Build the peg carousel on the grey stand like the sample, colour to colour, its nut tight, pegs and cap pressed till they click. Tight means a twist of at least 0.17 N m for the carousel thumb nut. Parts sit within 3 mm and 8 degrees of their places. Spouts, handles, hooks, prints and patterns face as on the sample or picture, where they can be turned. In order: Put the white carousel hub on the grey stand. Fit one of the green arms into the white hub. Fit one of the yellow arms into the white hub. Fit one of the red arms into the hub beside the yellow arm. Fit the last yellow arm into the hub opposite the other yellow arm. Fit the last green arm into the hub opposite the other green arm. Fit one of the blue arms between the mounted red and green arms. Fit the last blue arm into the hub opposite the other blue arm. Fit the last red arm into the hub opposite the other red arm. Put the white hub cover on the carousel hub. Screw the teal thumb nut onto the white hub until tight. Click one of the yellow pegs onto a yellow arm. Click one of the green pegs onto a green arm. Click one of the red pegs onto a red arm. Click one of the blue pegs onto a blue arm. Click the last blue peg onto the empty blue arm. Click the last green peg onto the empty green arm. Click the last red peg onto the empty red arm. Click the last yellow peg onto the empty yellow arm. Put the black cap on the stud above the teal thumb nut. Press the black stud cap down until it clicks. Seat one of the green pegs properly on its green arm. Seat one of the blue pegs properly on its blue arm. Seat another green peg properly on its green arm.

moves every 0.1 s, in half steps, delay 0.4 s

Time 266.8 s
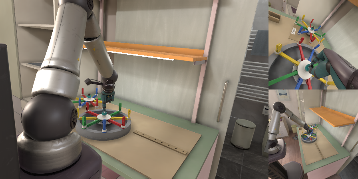C515 R466589477500600501481499598003t516533624i517557626m506545563r490543556l478542551e454473394

hold
Rt501507498i501493497
Rt500501500i500499500
Rt500498500i500502500
Rt500496500i500504500
Rt500491500i499510499m500500502r500499502l500499501
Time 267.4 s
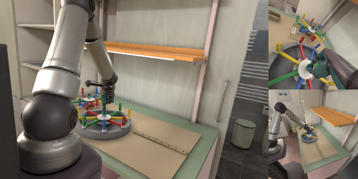C515 R466591477500600501481499598003t516533624i517557626m506545563r490543556l478542551e455474395

Rt500490500i499512499m500498504r500497503l500498504
Rt500495500i499508500m500499507r500496505l501498506
Rt499499500i499503500m500500506r500499506l501499504
Rm500500506r500500505
Rm500500502r500500503l500500502
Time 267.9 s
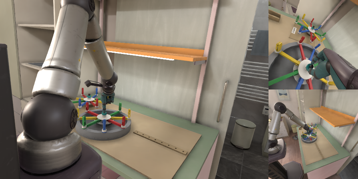C515 R466591477500600501481499598010t516529625i516562626m506545563r490543556l478542551e455474395

R501496497i500499500m500500502r500500502
R501494497m500500502r500500502
R500482496l500500502
R502464495
R508452483497500499500r500500501
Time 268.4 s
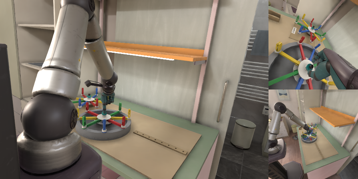C515 R466591477500600501481499598018t515524625i515570626m506543572r490540564l478540556e455474395

R516458462490500498500l501499501
R524472440483500496500
R532486423478500494500
R535494424477500492500e474488476
R527498441482500495500e478492485
